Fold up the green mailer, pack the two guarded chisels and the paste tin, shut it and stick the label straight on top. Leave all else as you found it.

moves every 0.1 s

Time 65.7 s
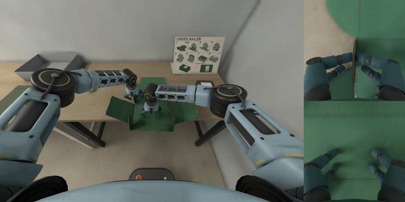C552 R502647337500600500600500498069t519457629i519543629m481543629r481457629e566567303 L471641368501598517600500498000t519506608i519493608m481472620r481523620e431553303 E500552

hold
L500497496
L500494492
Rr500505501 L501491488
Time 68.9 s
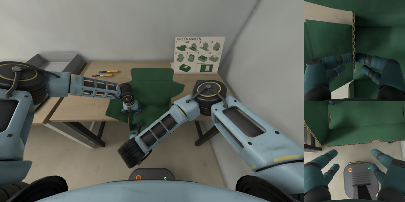C552 R488638294505587549600499491069t518457629i519542629m481542629r481457629e550563302 L472642339501599515600500498000t519506608i519494607m481472620r481523620e417545298 E500552

R484533511
R490524512
hold
R499505503
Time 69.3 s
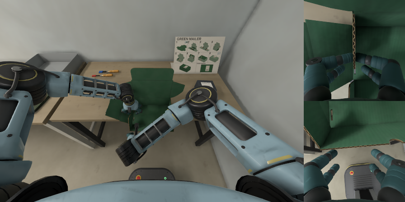C552 R485645297505586550600499491069t518457629i519542629m481542629r481457629e545568300 L472642339501599515600499498000t519506608i519494607m481472620r481523620e417545298 E500552

hold
hold
R501500500
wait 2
R502500500
hold
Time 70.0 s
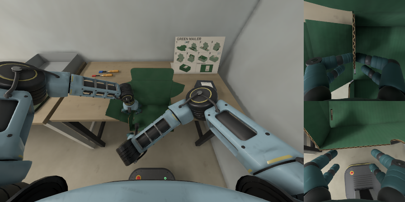C552 R485646297504587550600500491069t518457629i519542629m481542629r481457629e545568300 L472642339501599515600499498000t519506608i519494607m481472620r481523620e417545298 E500552

R502500499
hold
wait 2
R501493505 L500502499
R502486511500499500500 L499501500498499501500
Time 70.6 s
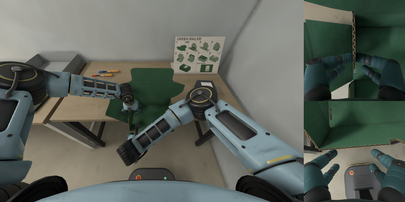C552 R485645297504587550600500491069t518457629i519542629m481542629r481457629e546567300 L472642339501599515600499498000t519506608i519494607m481472620r481523620e417545298 E500552

R502481516
R502479518 L500501500499499500500
R501480520
R501482521t501500500
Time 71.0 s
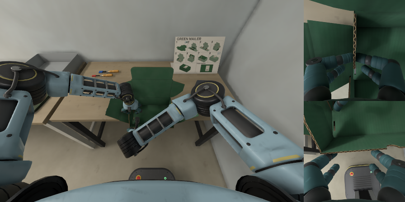C552 R485639303504587550600500492069t518457629i519542629m481542629r481457629e549563302 L472641340501599515600499499000t519506608i519494607m481472620r481523620e417545298 E500552

R501486521 L500503499
R501489521
R501492520
R501494518
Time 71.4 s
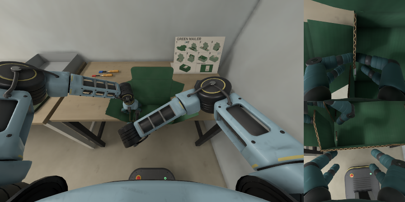C552 R485635309504587550600500493069t519457629i519542629m481542629r481457629e551560303 L472641340501599515600499499000t519506608i519494607m481472620r481523620e417545298 E500552

R500496513
hold
Rt500499499
hold
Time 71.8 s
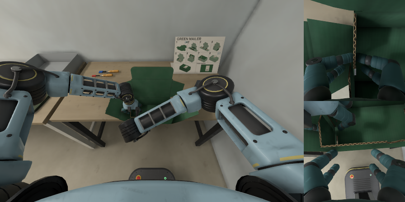C552 R485634312504587550600500493068t518458629i519542629m481542629r481457629e552559303 L472641340501599515600499499000t519506608i519494607m481472620r481523620e417545298 E500552

R501500501
Rt501499500
L500502498
L500501499
Rt501499501 L500501499499499501500
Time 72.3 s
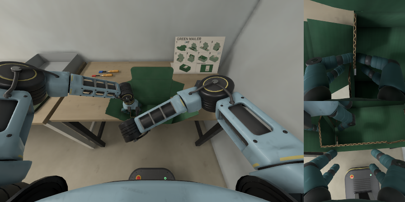C552 R485634312504587550600500493069t518457628i519542629m481542629r481457629e552559303 L472641340501599515600499499000t519506608i519494607m481472620r481523620e417545298 E500552

hold
hold
hold
L501501498499500500500m500506503r500494503
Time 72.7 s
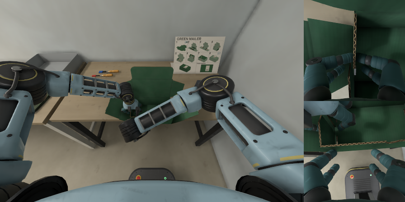C552 R485634312504587550600500493070t519457629i519542629m481542629r481457629e552559303 L472641340500599515600500500000t519506608i519494607m481472620r481523620e417545298 E500552

hold
Lm500510499r500486494
Lm500515494r500486493
Rt501500500 Lm500514494r500486493
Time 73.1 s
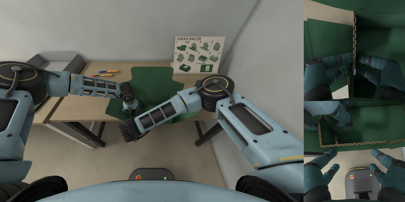C552 R485634312504587550600500493070t519457629i519542629m481542629r481457629e552559303 L472641340500599515600500500000t519506608i519494607m481482620r481511618e417545298 E500552

L500502498m500514493r500487492
Lm500513492r500488491
Lm500513492r500488491
Lm500512492r500488491
Lm500512492r500488491
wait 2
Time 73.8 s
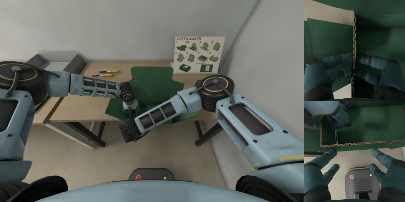C552 R485634312504587550600500493070t519457629i519542629m481542629r481457629e552559303 L472641340500599515600500500000t519506608i519494607m481490617r481504615e417545298 E500552

R507498490
R516497480499501501500
R533495478495499503500t500501500
R548495483491497505500
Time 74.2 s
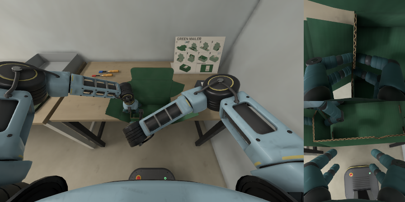C552 R492633307502588548600501493069t519457629i519542629m481542629r481457629e556559304 L472641340500599515600500500000t519506608i519494607m481490616r481504615e417545298 E500552

R562495492487496506500
R569495498485495507500t499500500
R572495501484495508500
R572495501483495509500e596481462
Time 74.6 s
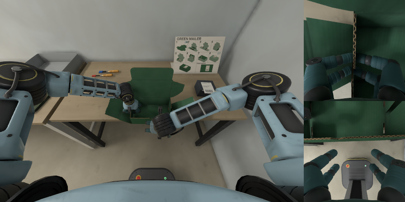C552 R512632307492594533600509498069t518457629i519542629m481542629r481457629e583554301 L472642340500599515600500500000t519506608i519493607m481490616r481504615e417545298 E500552

R572495501483495509500
R571496501484495509500
R570498502486495510500
R570500502488496511500
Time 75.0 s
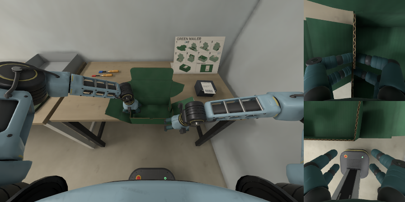C552 R535631307481597516598519502069t518457629i519542629m481542629r481457629e611550283 L472642340500599515600500500000t519506608i519493607m481490616r481504615e417545298 E500552

R571503503492497511500
R571506503495498512500
R571509502497498512500
R570510502498499512500
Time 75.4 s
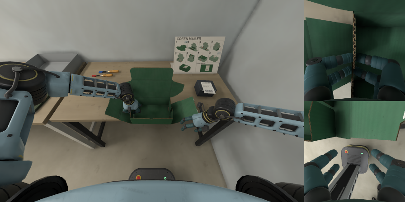C552 R554633308469595509595531502069t518457629i519542629m481542629r481457629e626552259 L472642340500599515600500500000t519506608i519493607m481490616r481504615e416545298 E500552

R570511502499499511500
R569511504499499511500
R565511512501498512500
R557510524504498512500
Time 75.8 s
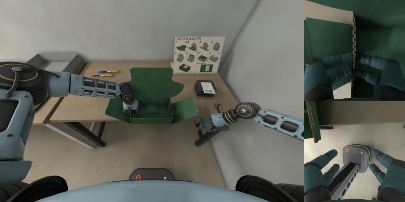C552 R579637311455589507589545503069t518457629i519542629m481543629r481457629e630554244 L472642340500599515600500500000t519506608i519493607m481490616r481504615e416546298 E500552

R539508540508498510500
R520506551511499508500
R506504542510499504500
hold
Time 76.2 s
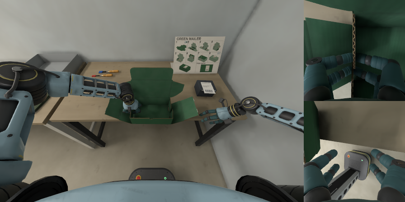C552 R586639325447584515585552509069t518457629i519542629m481543629r481457629e628554251 L472642340500599515600500500000t519506608i519493607m481490616r481504614e416546298 E500552

R498500510
L499500499
hold
hold
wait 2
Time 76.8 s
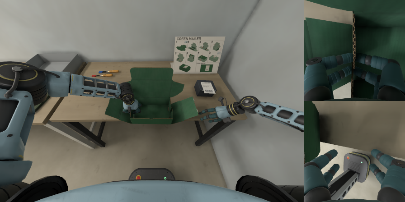C552 R586639326447583516585552510069t518457629i519542629m481543629r481457629e628554252 L472642340500599515600500500000t519506608i519493607m481490616r481504614e416545298 E500552

R498499498
R497498498
hold
hold
hold
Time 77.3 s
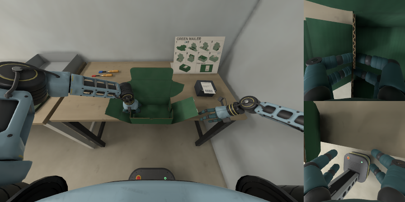C552 R585639326447583516585552510069t518457629i519542629m481543629r481457629e628554252 L472642340500599515600500500000t519506608i519493607m481490616r481504614e416545298 E500552

R487493503500501501500 L499500499502500500500
R474485507 L499499500504500500500e497503499
R463477509500501502500
R459473509
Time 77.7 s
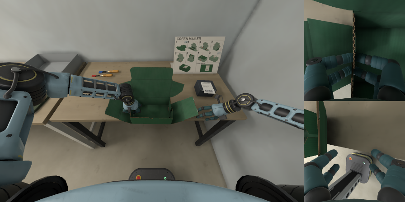C552 R578634328446583517584553509069t518457629i519542629m481543629r481457629e628554253 L471642340500598518600500500000t519506608i519493607m481490616r481504614e416546298 E500552

R458472507
R457472506499500500500
R456474504497500499500e494491522
R454475504496500498500e491490525
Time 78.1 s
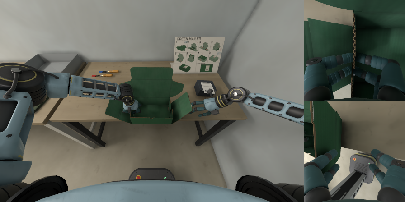C552 R564626331447583515585553508069t518457629i519542629m481543629r481457629e627552258 L471642340500598518600500500000t519506608i519493607m481490616r481504614e415546297 E500552

R453478504496500497500e487486530
R452481504496500497500e485488533
R451484505496500497500e483488534
R451488505496500498500e479491537
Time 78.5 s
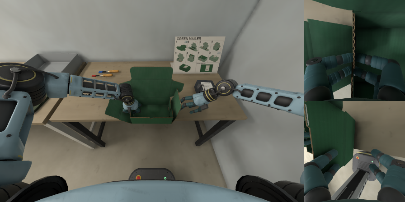C552 R549620332450586511586550505069t518458629i519542629m481543629r481458629e622548267 L472641340500598518600500500000t519506608i519493607m481490616r481504614e415546297 E500552

R451495505t501499500e477491536
R451503505
R455514503
R460523502500501499500r500495500
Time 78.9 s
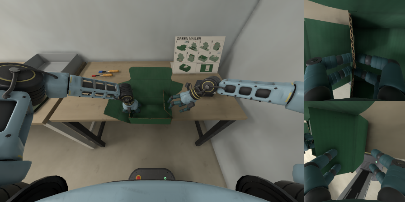C552 R534621334450586509587550505070t519457629i519542629m481543629r481461629e615545279 L471641340500598518600500500000t519506608i519493607m481490617r481503614e415546297 E500552

R468530500500501496500t499500500
R477530499500501493500r500494500
R486522499r500494500
R493513498
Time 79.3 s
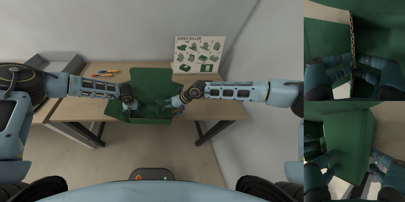C552 R528629334455589509589545504070t518457629i519542629m481543629r481456629e607546287 L472641340500598518600500500000t519506608i519493607m481490617r481503614e416546297 E500552

R498505499501501498500
hold
Rr500499501
Rr500500501
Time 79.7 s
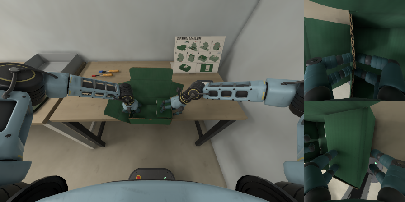C552 R527630334456589510590544504070t518457629i519542629m481543629r481455629e606546288 L472641340500598518600500500000t519506608i519493607m481490617r481503614e415546297 E500552

hold
R499504498500500497500t500509490i500486483m500486483r500516484
R497509497499501493500t500515483r500517483
R496514497498501490500i500488485m500488485
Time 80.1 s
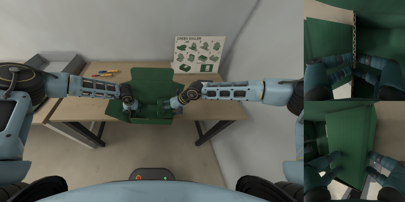C552 R527632334459591509591540503048t519469617i519532617m481532617r481466617e605546289 L472641340500598518600500500000t519506608i519493607m481490617r481503614e415546297 E500552

R497514498498501488500t500509489i500506504m500507504r500511490
R498513499498501486500t500506496i500506507m500507507r500499501
R500513499499501486500t500501501i500494498m500494498r500504500
R501513500499501486500i500489493m500489493
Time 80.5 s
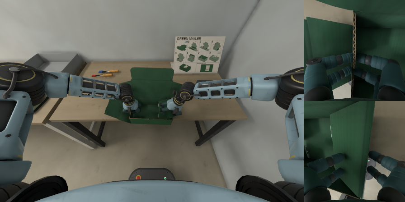C552 R527636333473596508596527501042t518474612i519533619m481532619r481471614e599545293 L472641340500598518600500500000t519506608i519493607m481490617r481503614e416546297 E500552

R502513500499501486500t500500501i500488491m500487491r500506498
R502512500498501486500t500501499m500493494
R503512500498501486500m500496497r500503499
R503512500498501486500m500497498r500502500e478507511
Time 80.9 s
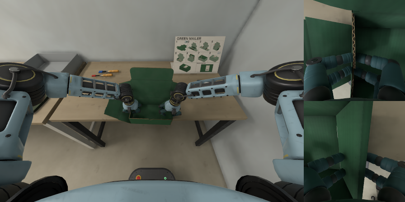C552 R528640334488599506599512499034t518475612i519525612m481525612r481475612e591544297 L472641340500598518600500500000t519506608i519493607m481490617r481503614e416546297 E500552

R503512500498501486500t500501499i500497499m500497499r500502500e479510510
R503511499498500488500t500503498i500495497m500495497r500505497
R504509499t500504498i500494497m500495497r500506497
R504508498499500496500t500506495i500492494m500493494r500508494
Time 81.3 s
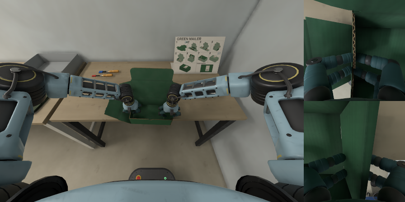C552 R529644334499600504600501499029t518477610i519522610m481521610r481478610e586547300 L472642340500598518600500500000t519506608i519493607m481490617r481503614e416546297 E500552

R504507498499500499500t500501499i500500499m500501499r500500499
R503506499
R502505499i500503502m500504502r500496502
R501504499i500502502
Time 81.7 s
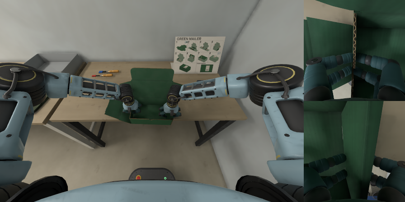C552 R530646334500600503600500499027t518479609i519522609m481522609r481478609e586548300 L472642340500598518600500500000t519506608i519493607m481490617r481503614e416546297 E500552

Ri500501501m500500501
R500502499r500499501
R501502499
R501502499t500499500
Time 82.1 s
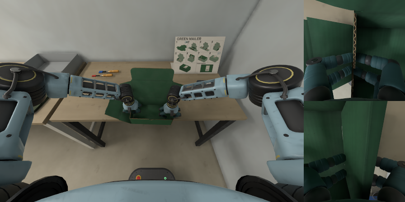C552 R530647334500600503600500499028t518478609i519522610m481522609r481477610e585549300 L472642340500598518600500500000t519506608i519493607m481490617r481503614e416546297 E500552

hold
R500501499r500501500
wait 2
Rr500501500
Rt500505500i500494500m500495500
